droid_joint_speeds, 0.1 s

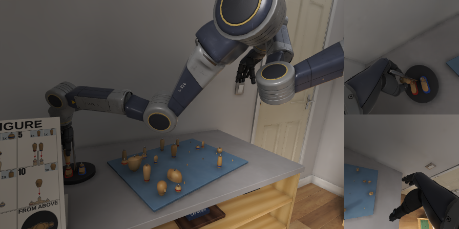R joints -61 67 51 103 -55 -97 -20, 507 -64 369, 0 0 -100, 100 0 0, 96, tips 15 -12 123, 21 106 124, 4 106 125, -13 107 122, -28 104 102. L joints 40 47 37 52 -5 -67 -41, 440 657 99, -6 -5 -100, -85 -52 8, 9, tips 15 -31 124, 16 -63 126, 7 -45 63, -10 -43 56, -22 -42 51. Torso joints 733. Base. Camera -250 414 394, 95 -20 -22, -19 -98 4

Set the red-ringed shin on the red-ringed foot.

[0.00, 0.00, 0.00, 0.00, 0.00, 0.00, 0.00, 0.00, 0.000, 0.000, 0.000, 0.000, 0.000, 0.000, 0.000, 0.000, 0.000, 0.000, 0.000, 0.000, 0.000, 0.000, 0.000, 0.01, -0.03, 0.00, -0.05, 0.02, 0.07, -0.01, 1.00, 0.000, 0.000, 0.000, 0.000, 0.000, 0.000, 0.000, 0.000, 0.000, 0.000, 0.000, 0.000, 0.000, 0.000, 0.000, 0.000, 0.000, 0.000, 0.00]
